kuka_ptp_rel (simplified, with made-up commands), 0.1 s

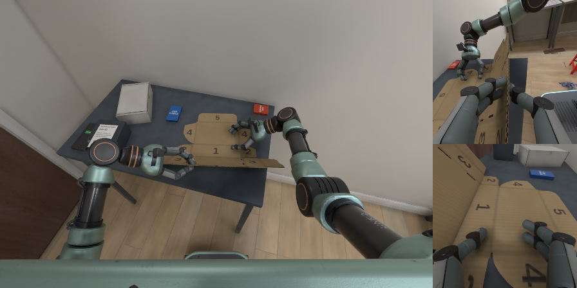R joints 35 3 49 58 -85 -11, 600 -75 801, 5 82 -57, 99 1 10, 60, tips 0 -39 145, 12 37 146, -12 38 146. L joints -3 14 119 73 -90 10, 408 84 923, 12 -86 -49, -96 3 -28, 0, tips 0 8 145, 12 -4 145, -12 -9 146. Torso joints 694. Base. Head 0 55. Camera 121 0 1445, 57 0 -82, 0 -100 0

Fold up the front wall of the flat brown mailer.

R: GRIP(60.1)
L: PTP_REL {A1 4.90, A2 -1.06, A3 -4.60, A4 0.64, A5 -3.25, A6 4.61}
